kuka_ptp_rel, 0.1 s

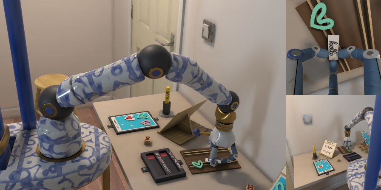R joints 21 57 29 79 -30 52 -23, 616 -29 23, 0 0 -100, 78 63 0, 19, tips 0 -19 133, 16 10 133, -13 7 131. Torso joints 528. Camera 160 -940 770, 16 88 -44, 99 -17 3

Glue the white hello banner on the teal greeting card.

PTP_REL {A1 1.47, A2 -2.89, A3 1.58, A4 4.86, A5 -1.07, A6 -2.17, A7 3.92}
GRIP(4.3)
SET_torso({t1 0.9})
